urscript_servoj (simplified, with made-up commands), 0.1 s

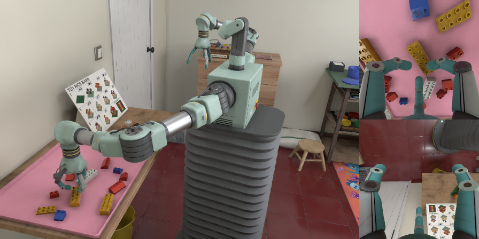R joints -14 108 41 114 -113 134 97, 327 -427 332, 0 0 -100, 35 94 0, 142, tips 0 -82 147, 71 41 147, -71 41 147. L joints 71 72 -77 82 -126 101 16, 454 544 53, 0 0 -100, 79 61 0, 34, tips 0 25 132, 22 -12 132, -22 -13 132. Torso joints 397. Base. Camera -251 1230 777, 36 -83 -42, -91 -41 3
right: servoj([-0.2482, 1.8767, 0.7191, 1.9836, -1.9730, 2.3406, 1.6859])
right: rq_move(0)
right: set_thumb([0.000, -0.082, 0.147])
right: set_index([0.071, 0.041, 0.147])
right: set_middle([-0.071, 0.041, 0.147])
left: servoj([1.2431, 1.2648, -1.3511, 1.4252, -2.1990, 1.7578, 0.2733])
left: rq_move(194)
left: set_thumb([0.000, 0.025, 0.132])
left: set_index([0.022, -0.012, 0.132])
left: set_middle([-0.022, -0.013, 0.132])
set_torso([0.397])
set_base([0.000, 0.000, 0.0000])

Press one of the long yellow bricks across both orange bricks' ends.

left: servoj([1.2361, 1.2602, -1.3510, 1.4209, -2.1970, 1.7490, 0.2775])
left: rq_move(193)
left: set_index([0.021, -0.012, 0.133])
left: set_middle([-0.021, -0.012, 0.132])
set_base([0.000, 0.000, -0.0001])
